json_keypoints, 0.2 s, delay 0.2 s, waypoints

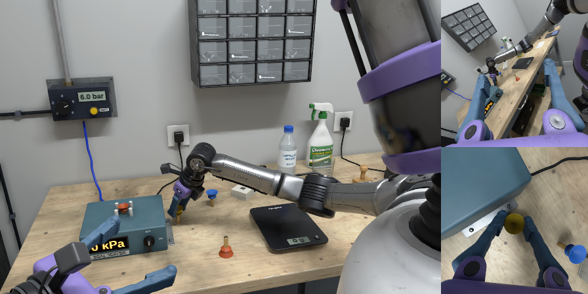R 690 -353 52, 47 0 -88, 0 -100 0, 29. L 385 87 306, -8 -99 -7, -96 10 -28, 100. Camera 74 360 608, 50 -78 -36, -84 -54 -2
{"right": {"points": [633.9, -352.3, 158.2, 690.0, -328.4, 52.0, 689.8, -377.2, 52.1]}, "left": {"points": [394.7, 206.0, 314.6, 327.6, 92.5, 289.6, 442.3, 80.8, 322.8]}}

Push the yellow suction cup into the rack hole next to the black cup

{"right": {"points": [633.3, -352.3, 161.9, 690.0, -332.5, 56.0, 689.9, -373.0, 56.1]}}
